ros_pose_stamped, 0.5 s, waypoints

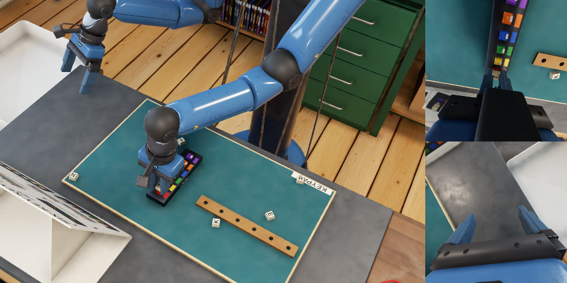R 434 -406 96, 43 -18 -89, -34 -94 3, 94. L 579 -22 58, 0 -5 -100, 1 100 -5, 17. Base. Camera 1120 386 1015, -58 -30 -76, -52 85 6
right_pose: {position: {x: 0.4341, y: -0.4063, z: 0.0956}, orientation: {x: 0.957, y: -0.165, z: 0.233, w: 0.054}}
right_gripper: {position: 0.0940}
left_pose: {position: {x: 0.5789, y: -0.0222, z: 0.0578}, orientation: {x: 0.004, y: 1.000, z: -0.023, w: 0.001}}
left_gripper: {position: 0.0173}
base: {forward: 0.0000, left: 0.0000, turn_left: 0.000}

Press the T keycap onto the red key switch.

right_pose: {position: {x: 0.4347, y: -0.4064, z: 0.0954}, orientation: {x: 0.957, y: -0.165, z: 0.233, w: 0.054}}
left_pose: {position: {x: 0.5790, y: -0.0226, z: 0.0449}, orientation: {x: 0.005, y: 1.000, z: -0.023, w: 0.002}}
left_gripper: {position: 0.0000}
base: {forward: 0.0001, left: -0.0002, turn_left: -0.001}
